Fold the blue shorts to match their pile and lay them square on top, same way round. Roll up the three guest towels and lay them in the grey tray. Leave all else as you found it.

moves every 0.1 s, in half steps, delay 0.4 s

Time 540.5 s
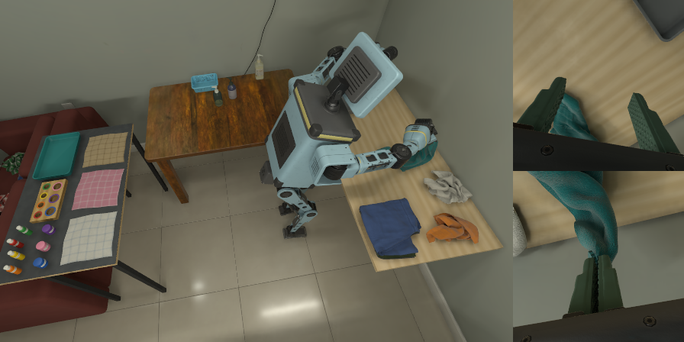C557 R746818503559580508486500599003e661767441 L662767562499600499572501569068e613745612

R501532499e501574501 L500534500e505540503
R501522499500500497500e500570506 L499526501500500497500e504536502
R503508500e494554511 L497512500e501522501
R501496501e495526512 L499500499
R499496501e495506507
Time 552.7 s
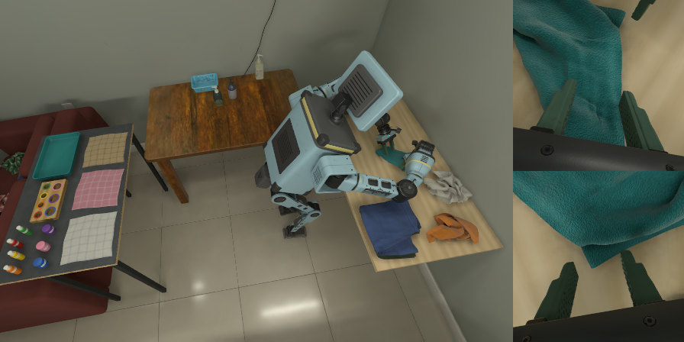C557 R711842476499599511599500514047e667789407 L696840502535577446416500445047e641744574

R497514503494500500500 L503514495
R500508503 L503508497
hold
hold
hold
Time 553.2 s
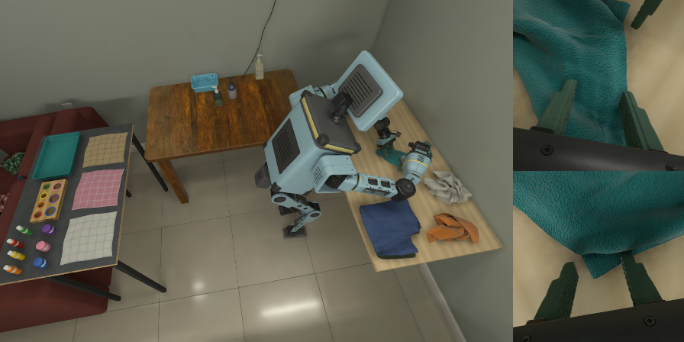C557 R711848477500600505599500514047e667791410 L697845500535577446416500446047e643748571

hold
R500502497 L500504500
R500504497
hold
R500504500 L499504499
R501504499
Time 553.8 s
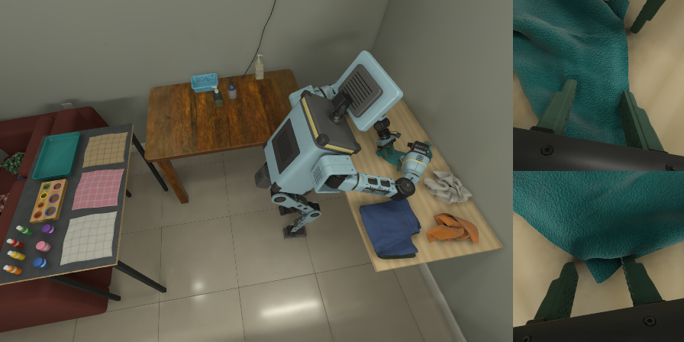C557 R711849477500600504599500514047e667791411 L698846500535577446416501446047e644748570

R501504499
L500506500
R501504499
R501506499
hold
hold
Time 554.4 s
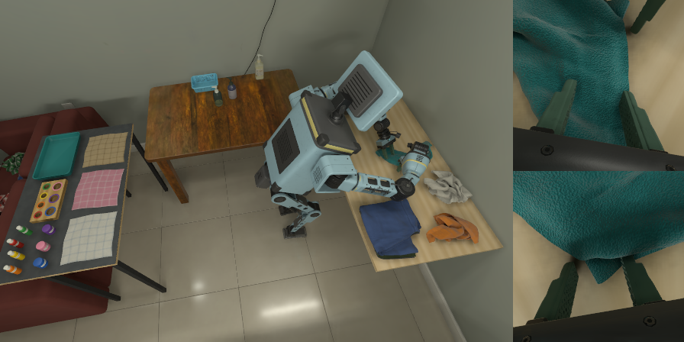C557 R711849477500600504599500514047e667792411 L698846500535577446416501446047e644748569

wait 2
R500506497500500500494 L500506497499500501494
hold
L499504499
hold
R499506499499500501493 L499506499501500501493
hold
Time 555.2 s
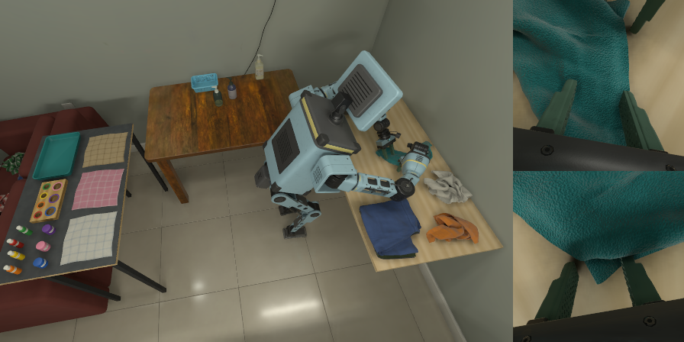C557 R711850477501600504599499514041e667792410 L698846500536576446416501446041e644748569

R499506499499500501493 L496506498500500503493
hold
hold
hold
R499504501500500503493 L497506497501502501493
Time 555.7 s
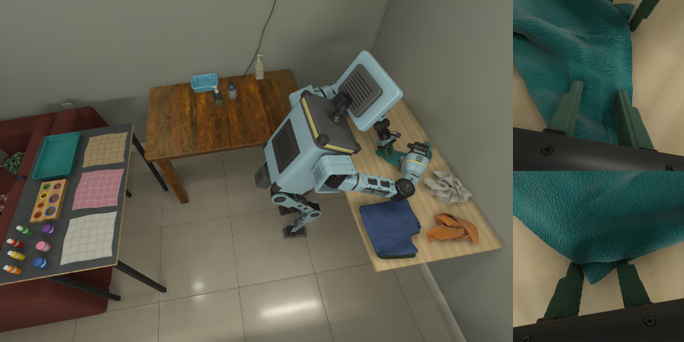C557 R711850477501600504599499514034e667792410 L698846500536576446416501445034e644748569

R499506501
L496506498499500501500
R499506499
R499506499500500500492 L499506499500500503493
hold
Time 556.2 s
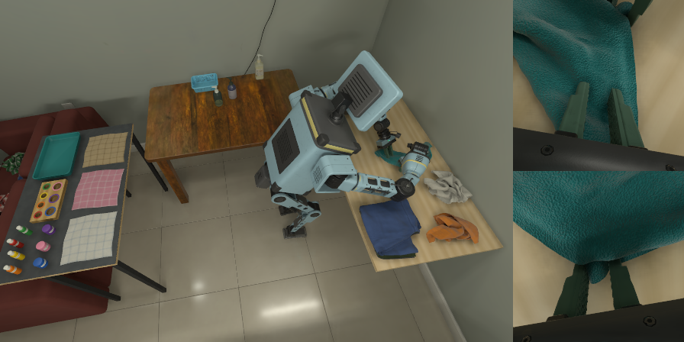C557 R711850477500600504599499514021e667792410 L698846500536576446416501446021e644748569

R497506500499500501491 L496506498501502501493
R499506501500500503491 L496508498501502501493
R500506500501500501492 L496508498500500503495
R499506499500500500493
R499506499499500501493
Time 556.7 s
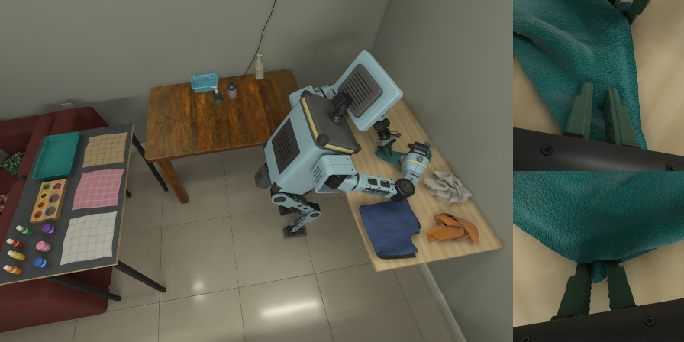C557 R711850477501600504599499514017e667792410 L698846500536576446416501445014e644748569

hold
L496506498
hold
hold
L497508500
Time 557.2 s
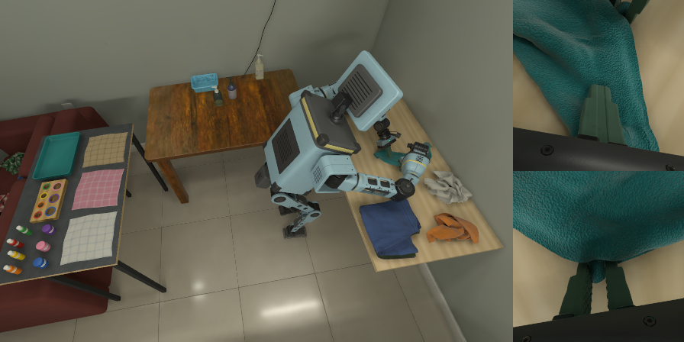C557 R711850476500600504599499514015e667792410 L698846500536576446416501445000e644748569

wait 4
R497500497 L497500503503502503510
R498494494 L494492505507504505512
R496488493 L494488508507504505500
R496484493 L495482510507504505507e493494514
R495484491 L495480510507504505500e492492515
R495482488 L495478510507506505508e490490516
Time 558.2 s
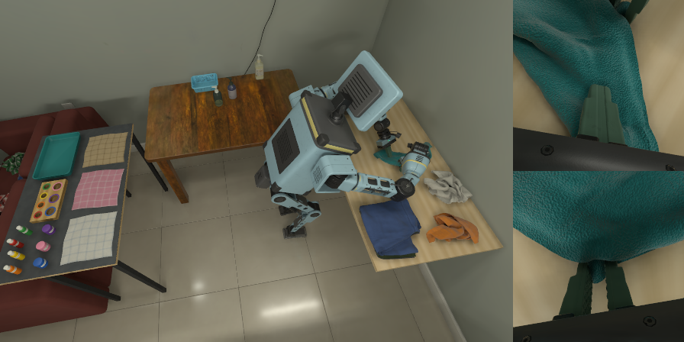C557 R711849476500600504599499514015e667792410 L698846500535577446416501446001e644749570

R494482487 L494480511507506505500e492494515
R494484487 L494480511508506506507
R492486485 L491480514508506506500
R492486485 L491478514508506503503
R490486482501500501500 L489478515510506505500
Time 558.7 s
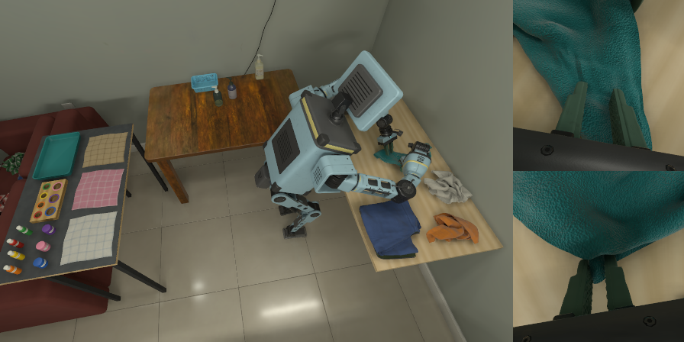C557 R709845473500600504599500514014e667790406 L696841503529582450413500450027e641746575

R490484480 L489476518510506505504
R489484478501500501500 L489476521508506503500
R487486477 L486476520508506503503
R485486474503500500500 L483474523510506505500
R483486472 L482474522510508505504
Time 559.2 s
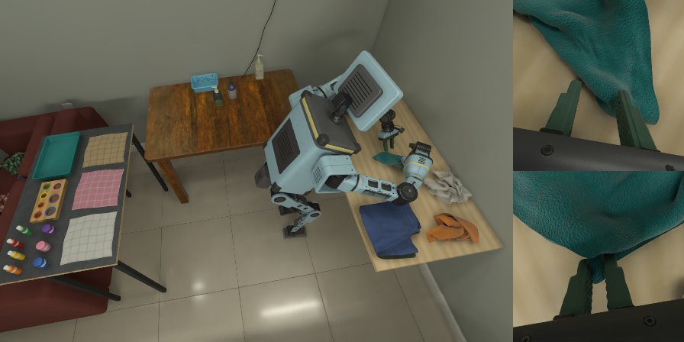C557 R707841470500600504599500514014e666789402 L694835506523586455411500455037e639744578

R482486471 L482476522508508503500
R483488472501500501500 L482478522508506503503
R482490473 L480478520510506505500
R479492473503500500500 L479480516510508505504
R479494476503500500500e484492466 L481482514510508505500e491494508
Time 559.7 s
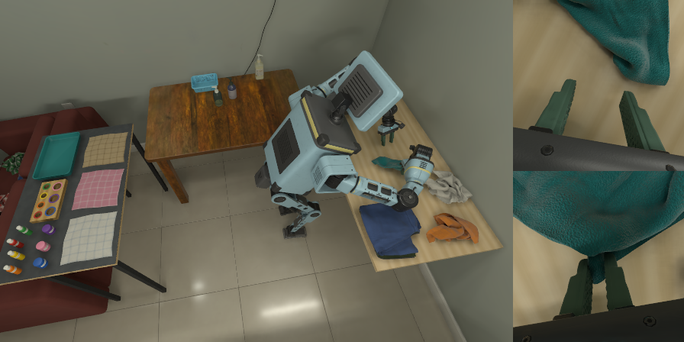C557 R703837462499600506599500514014e663788392 L689828512516591462408500462048e634738582

R480496478 L481486512510506505500e494500511
R480498480504500502500 L481488506508506503500e495498507
R478502482 L481490503507506502500e497498503
R477502483504500502500 L483488502507504502500e496498504
R477502486 L481490503507504502503e496498504
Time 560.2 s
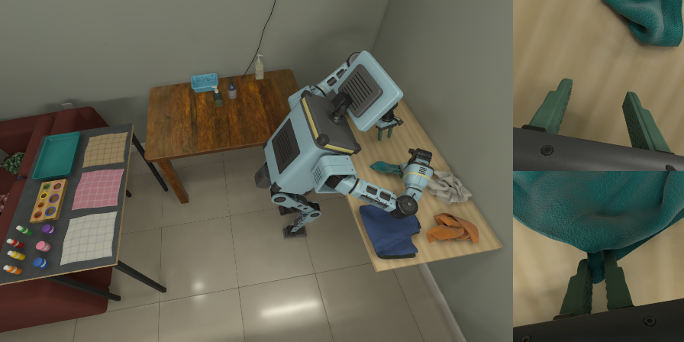C557 R698834455499600508599500514014e660787384 L685822517511594469405500467055e631735584

R477502486503500500500 L483490502505504503500
R477502486504500499500 L483492502504502502500
R477504486504502502500 L482494500506504500500
R477506489504500502500 L482494500507504502500e497498503
R478506490503500500500 L483496499
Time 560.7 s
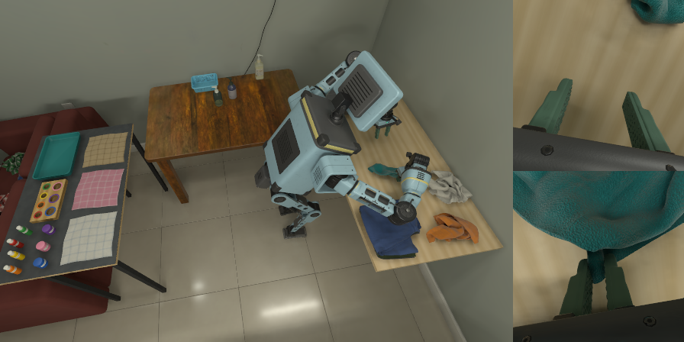C557 R692834450498599511599501514014e656787377 L679819518507597475404500472058e630734586

R479506489503500500500 L484496500504502502503
R478508490 L484496500504504502500
R479508492503500500500 L483498499504504502500e500500503
R482506492503500500500 L486498499504502502500e500502503
R483506493 L489498499504502502500
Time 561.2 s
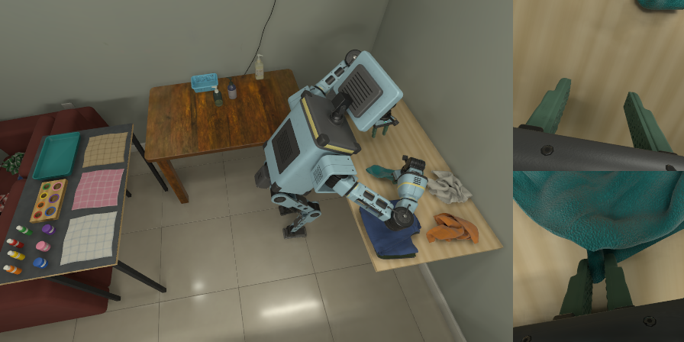C557 R686836447498599514599500514014e651788371 L674818518505598480403500475058e629733586

R489506496501500501500 L492500499
hold
hold
L500500500
hold
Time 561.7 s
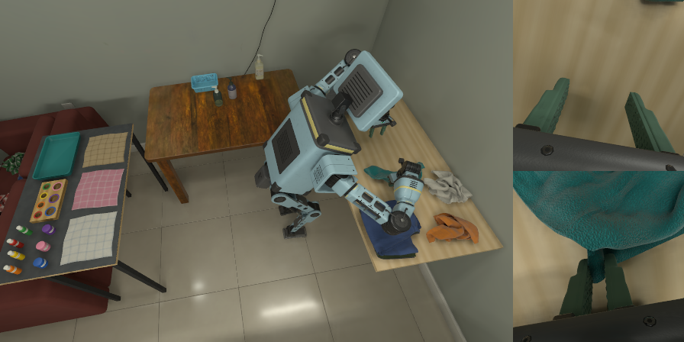C557 R681838444498599516599500514014e647789366 L671817518503599483403499477061e628732586

L499500499
L498502491499500499500
R501498501503500500500 L497504484497500500497
L497506479497500500500
R500498500504500499500 L496506477
R500498500506500500500 L494508476496500498500
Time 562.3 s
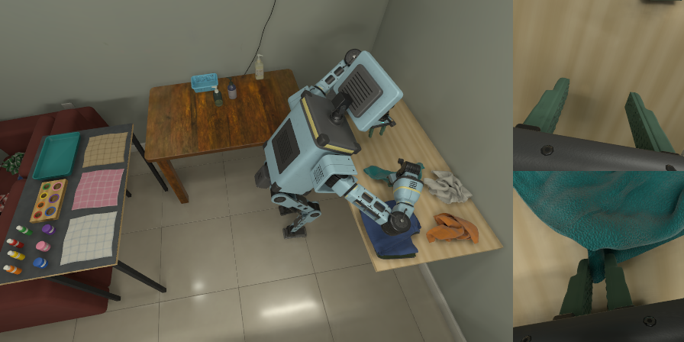C557 R680838444497599517599500514014e647789366 L670817518503599483403500478061e628732586

R500498500 L494508476496500498500
R500498503504500502500 L495508473496500498500
R500496503506500500500 L493510471496500498500
L492512470496500498500
R500498500504502502500 L492510470496500498497
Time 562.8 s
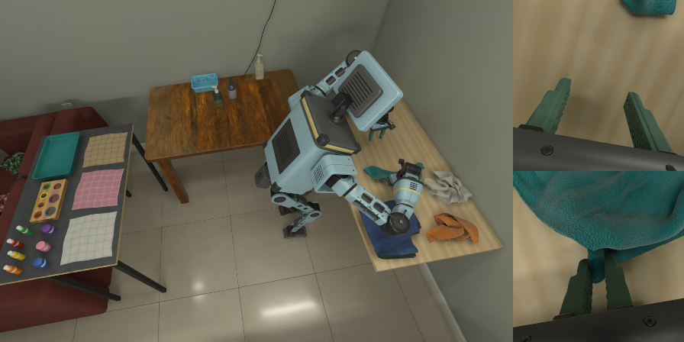C557 R680837444497598520599500514014e646789365 L669818512504598481403500478058e630732583

R501498501506502500500 L493510471496500498500e508496479
R501498501506500500500 L493512468494500500500e509492474
L492512467493500498500e505484466
R500498500503500500500 L491514468493500498500e501480465
R499498501504500499500 L491514468490500498500e501480465
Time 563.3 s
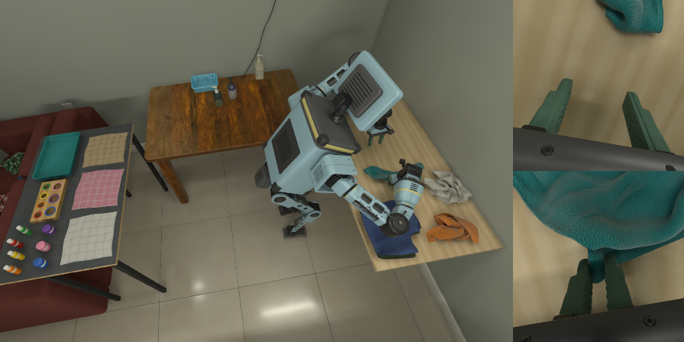C557 R681836445496597524599500513014e645789364 L667821504506597477403500477055e633733579

R499498501504500499500 L491512465487500498500e499480466
R500498500503500500500 L491514465487500498500e501484465
R500500500503500503500 L491516468487500498500e501488467
L491514468486500496500e501488467
R500500500503500500500 L491514468489500496500e502490466
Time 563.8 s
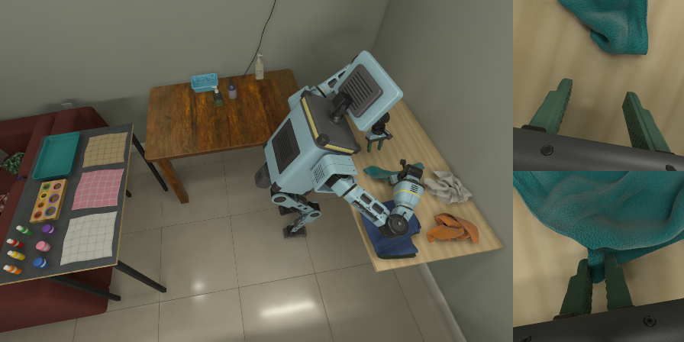C557 R680836445497596528599499514014e644789363 L665825495507595470403500477055e634729570

L490514471489500496500e502492466
R500498500503500500500 L490514471489500496500e502494466
L492514473489500496500e502496466
R500500500503500500500 L490516474489500499497e504498465
L492514475490500498497e503500468
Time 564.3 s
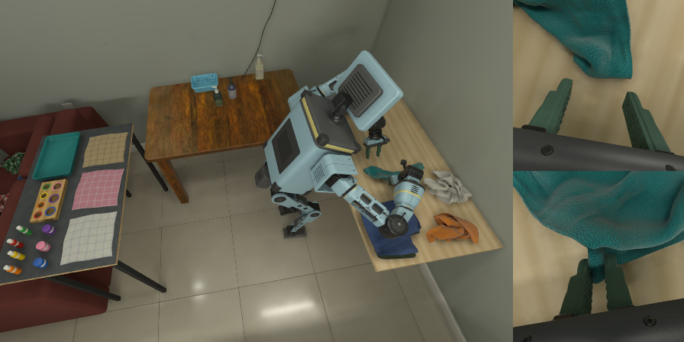C557 R681836445496595531599500514014e643789362 L662829485510590458403500477055e635725558

R500500500 L492514475490500498500e503502470
R500500500503500500500 L491514478490500498500
R500498500 L493512480492500497500
L493510483493500498500
L494508484493500498500
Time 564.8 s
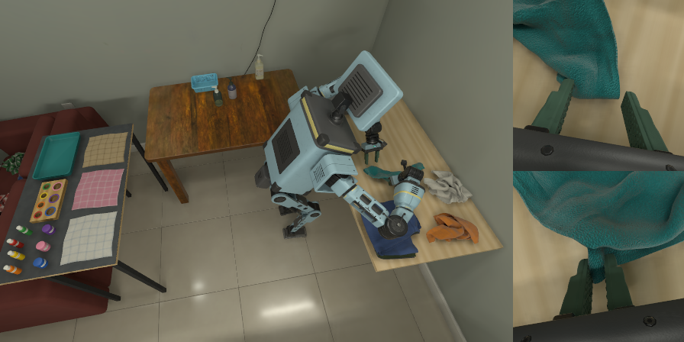C557 R681836445496595532599500514014e642789362 L660833479512586450403500477052e635724550

L498506491
hold
L500500500
hold
L500502500e505506509
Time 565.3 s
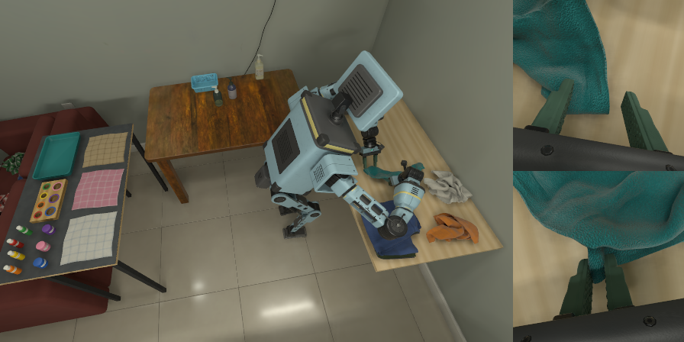C557 R680836445496594533599500514014e642789361 L658836474513582444403500477052e636725543

L500508500e508510509
L499514499e507512496
L497520497500502500500e508512491
L497522497
L499522499
L499522499501500501500
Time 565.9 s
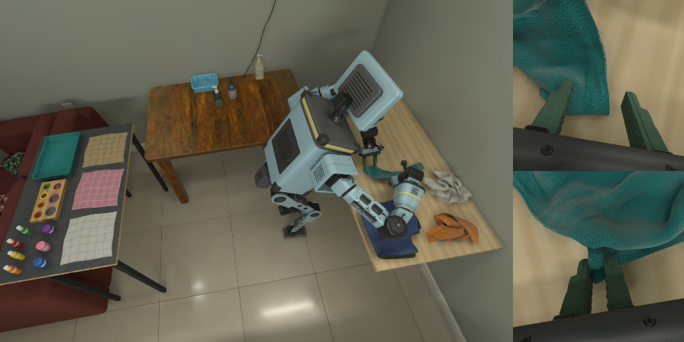C557 R681836445496594533599500514014e642789361 L658837474513582444403500477052e637726543

L499520499
L499518499e509514495
L499510499e506510500
hold
hold
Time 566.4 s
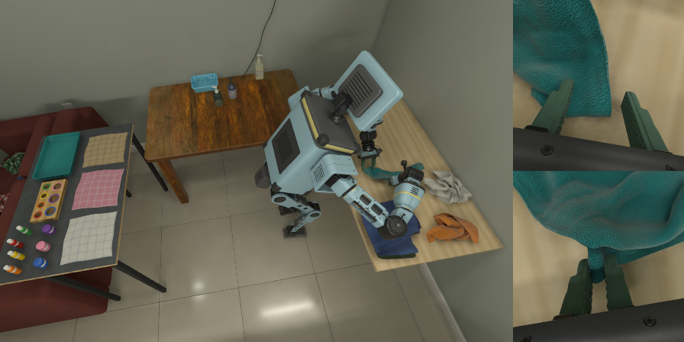C557 R680836445496594533599500514014e642789361 L657843473512582444402500478052e639730540

R500498500
hold
hold
L500502500
L500504500
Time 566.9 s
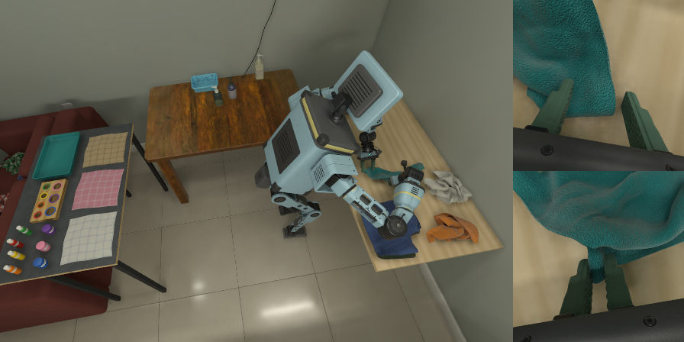C557 R680836445496594533599500514014e642789361 L657845473513582444403500478052e640732540

L500506500
L500506500
hold
L499504501
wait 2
L500504500
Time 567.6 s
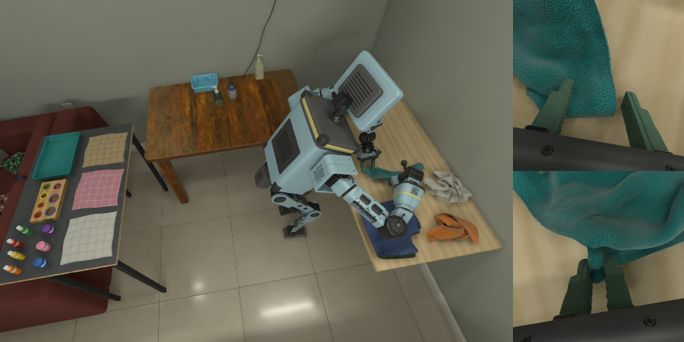C557 R680836445496594533599500514014e642789361 L657846473513582444403500478052e640733539

hold
hold
hold
hold
hold
hold
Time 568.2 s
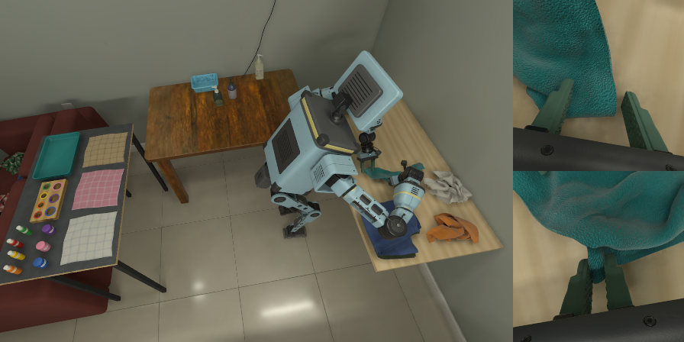C557 R680836445496594533599500514014e642789361 L657846473513582444402500478052e641733539

L499504499500500500494
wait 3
L499504501500500503493
hold
hold
L497504500
L497504500501500501493
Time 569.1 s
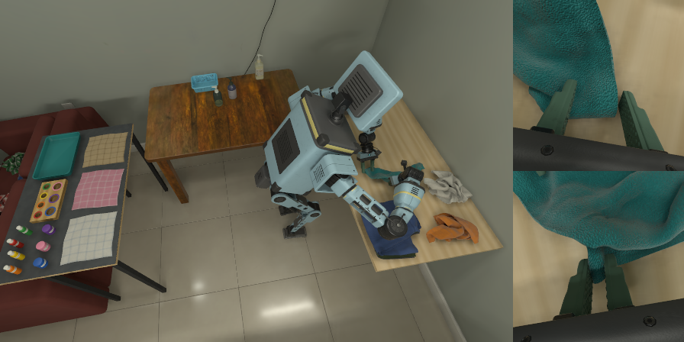C557 R680836445496594533599500514014e642789361 L657847473513582444403501478041e641733538

hold
hold
hold
L497504500500500503493
hold
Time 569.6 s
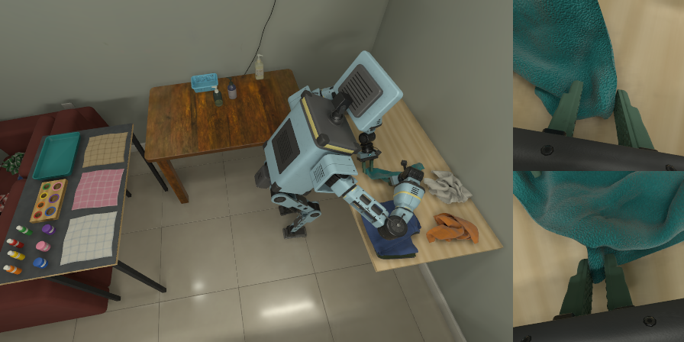C557 R680836445496594533599500514014e642789361 L657847473513582444402501478033e641733538

hold
hold
L497506500501500501493
hold
L497504500
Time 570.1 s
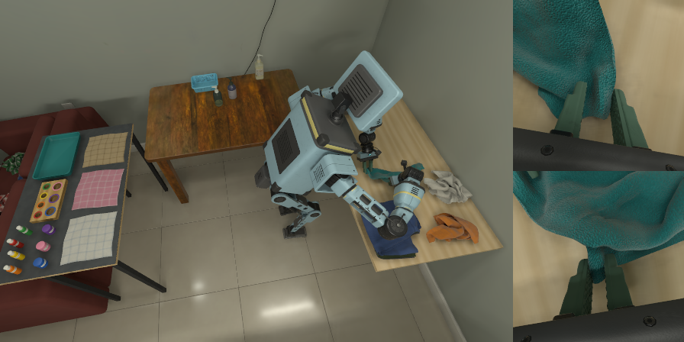C557 R680836445496594533599500514014e642789361 L657847473513582444403500478027e641733539

hold
L497504500500500503493
hold
hold
hold
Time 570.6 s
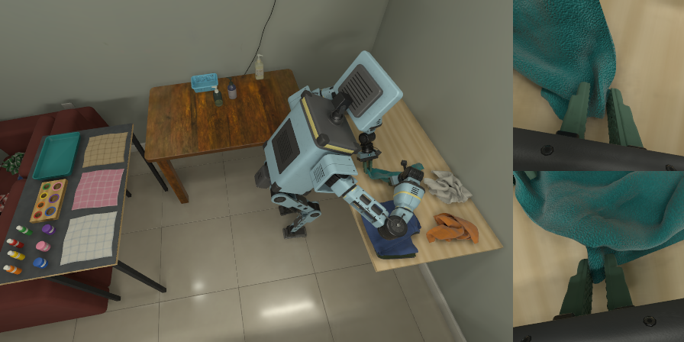C557 R680836445496594533599500514014e642789361 L657847473513582444403501478020e640733538

L497504500501500501493
L497504500501500501493
hold
hold
hold
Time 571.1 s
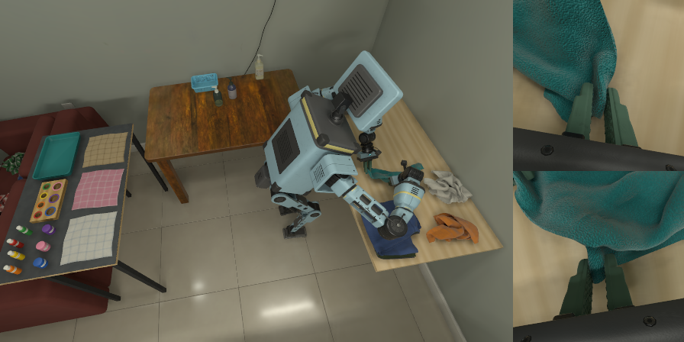C557 R680836445496594533599500514014e642789361 L657847473513582444403500478009e641733539

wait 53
R500494500501500501500 L501496504
R501490499503500500500 L502488509
R501488499503502500500 L505482512
R500486500 L506478510
R500486500503500500500 L508476512
R500486500 L506476513
R500484500503500500500 L506474513
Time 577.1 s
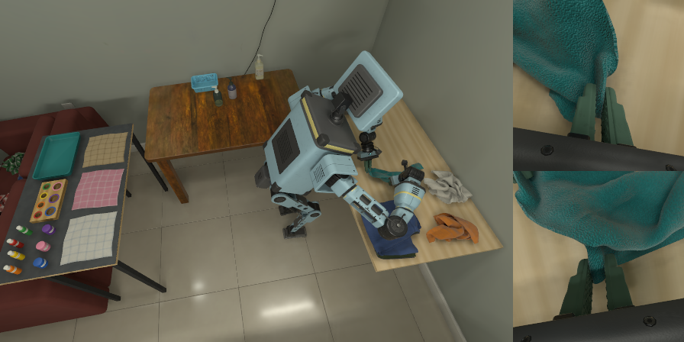C557 R681835445495594534599500514014e642789361 L657845474513582444403500478008e640732540

R500484500 L508474515
R501482501504500502500 L509474516
R501482501 L509474516497502500500
R501480501504500502500 L509472516
R501480504 L509472519
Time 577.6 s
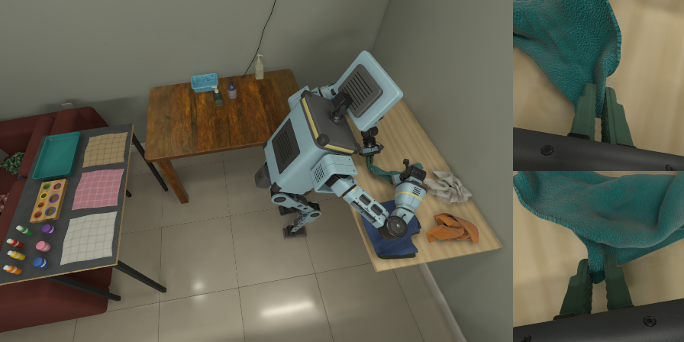C557 R681831445495593536599500514014e641788360 L659839477513582444403500478008e638729548

R501478504503500500500 L509472519
R499478508506500500500 L507472520500502500500
R501476510506500500500 L509470522
R501476513504500502500 L510470523497502500500
R501476513504500502500e507488505 L510470523
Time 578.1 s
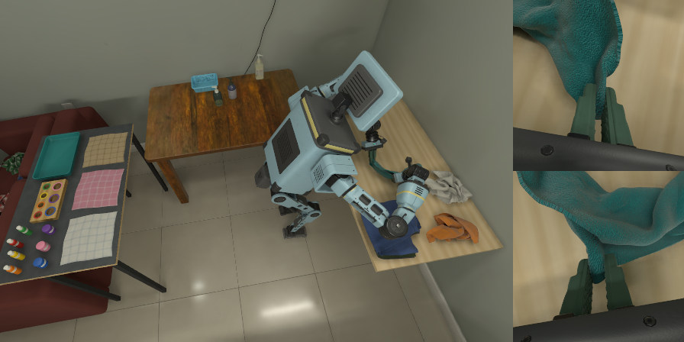C557 R681825446494592539599500514014e642787360 L662831482512581443402500478008e636727559

R500474516506500500500 L511472525
R500472516506500500500 L511470525499502501500
R500472516506500500500 L510470526499502501500
R500472518506500500500 L511468528499502499500e483514547
R500472518506500500500 L510466526499502499500e483518550
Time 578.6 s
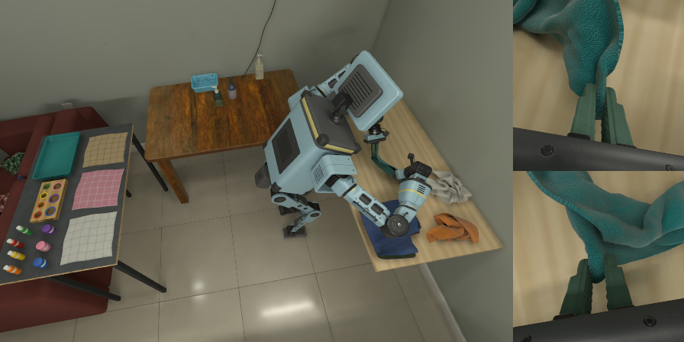C557 R681819449493590543599501514014e643785361 L664823488512581442402500480008e633727572

R500470518506500500500 L510466526e483518547
R500468518506502500500 L510466526499502501500e483518541
R499468517504502502500 L510468526499502501500e483522541
R499466517506500500500 L508466525e482518540
R499466517506500500500 L507464526499502499500e482516534
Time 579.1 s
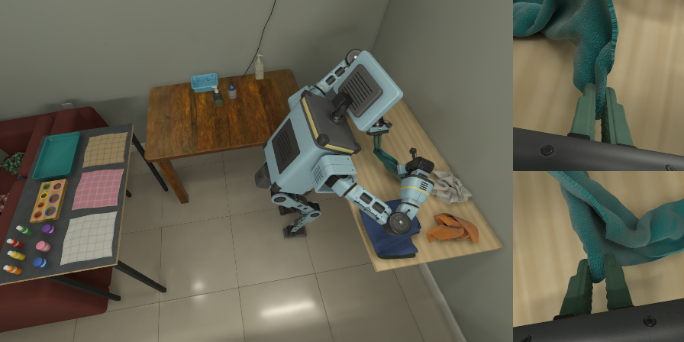C557 R681811453493588548599500514014e646783363 L667814495511580441402500482008e628731585

R499468517506500500500 L507464526e482518534
R499466517507500502500 L507464526497502500500
R500464516507500502500 L507462523
R500464516506500500500 L506462524497500500500
R500464518506500500500 L506460524497502500500
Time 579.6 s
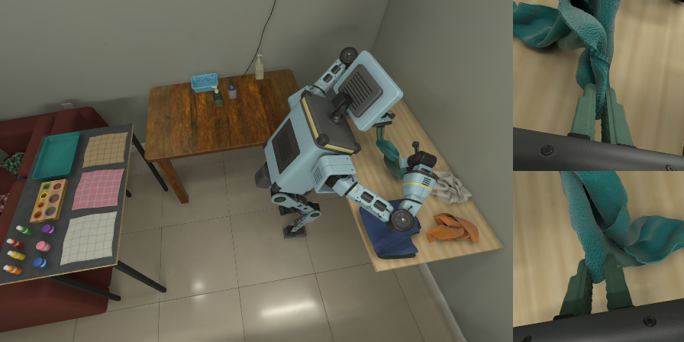C557 R681802458493585552599500513014e648781366 L670804502510579439401500483008e623736596

R500462521506500500500 L507462526496502501500e487522525
R499462520506500500500 L508462527e489522523
R499462520506500500500 L507464526497500500500e485506516
R499462517506500500500 L506462524496500498500e484498512
R499462517507500502500 L504460523497502500500e488508513
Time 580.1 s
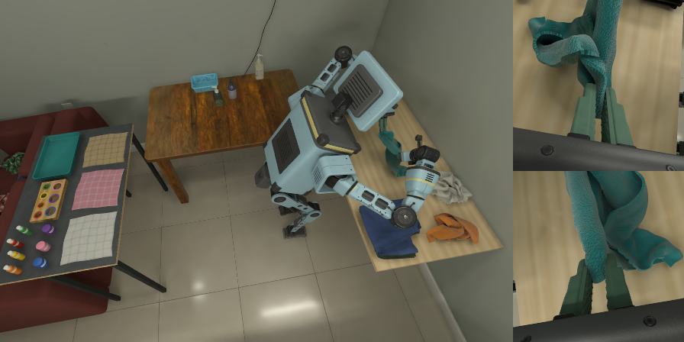C557 R681793463492582557599500514014e652779370 L671794509510577437401500484008e618738603

R500460516 L504460523497502500500e493518514
R501462513504500502500 L504464520
R499462511506500500500 L503462519497500500500
R499462508506502500500 L502462517
R498462507506502500500 L502464514499502499500e497506505
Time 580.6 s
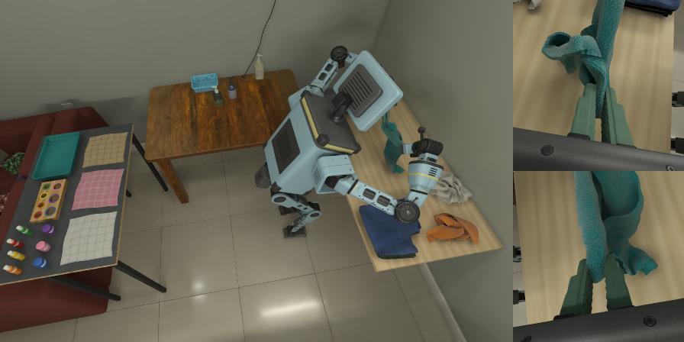C557 R681781469491578562599500514014e656775375 L673782516509574434401499485008e614743608

R500462506506500500500 L502464511497502500500e501510504
R501464501506500500500 L501464510497500500500e500506503
R501464499504500502500 L499464508499500499500e496496501
R500464497504500502500 L498464507497500500500e496490498
R500464497506500500500 L500464506
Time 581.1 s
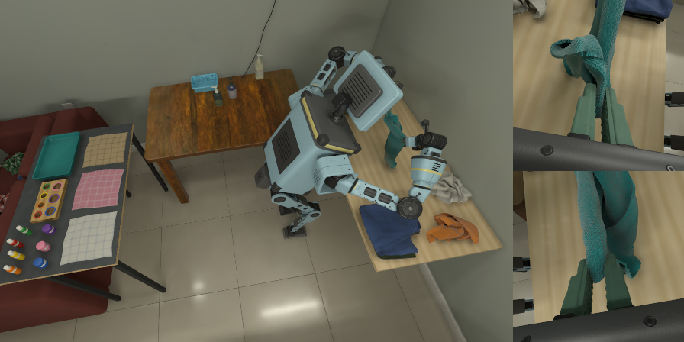C557 R680772472491575565599500513014e657772377 L674773520509573432401500486008e613743610

R501464499 L501466507499500499500
R501464499504500502500 L500466506499500499500e504504499
R500466497504500502500 L500468506497500500500e509508498
R502468496504500499500 L500470506e503498497
R502468496504500499500 L501468504e499490496
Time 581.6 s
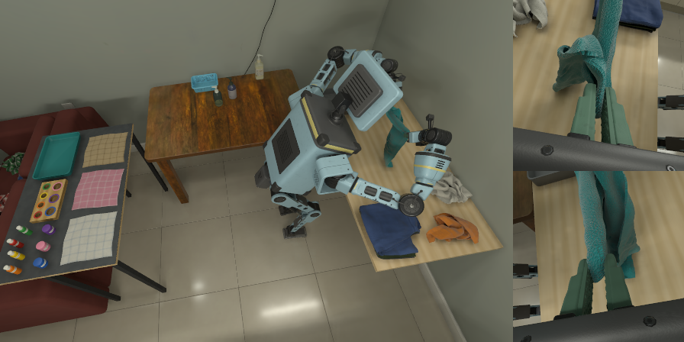C557 R680762473490572569599500514014e658768379 L674763522509570430401499487008e612743610

R500468494504502502500 L500470503500500500500e500490494
R500468494504502502500 L500472503497500500500e499490496
R502470496 L501472504e502494496
R500474500503500500495 L500472500e506498495
R500474500503500500500 L500474500497500500500e506498495
